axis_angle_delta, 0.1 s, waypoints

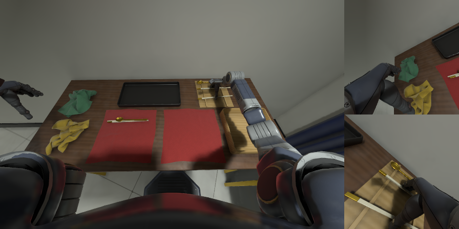R 678 -291 23, -4 0 -100, 100 8 -4, 96, tips 15 -12 123, 21 104 125, 4 107 125, -13 107 122, -28 104 102. L 381 549 263, 0 0 -100, -96 -30 0, 96, tips 15 12 123, 21 -106 124, 4 -106 125, -13 -107 122, -28 -104 102. Base. Head 0 57. Camera 103 1 624, 54 0 -84, 0 -100 0

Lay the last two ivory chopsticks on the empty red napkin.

right position: -0.5 0.0 -0.3; rotation: -0.02 -0.97 0.25 2.0; gripper: 9.5; thumb: 0.0 0.0 0.0; index: 0.0 0.1 0.0; middle: 0.0 -0.1 0.0; ring: 0.0 0.0 0.0; little: 0.1 0.0 0.0
left position: 0.0 0.0 0.0
base: -0.1 0.0 0.0
head: 0.7 -0.5
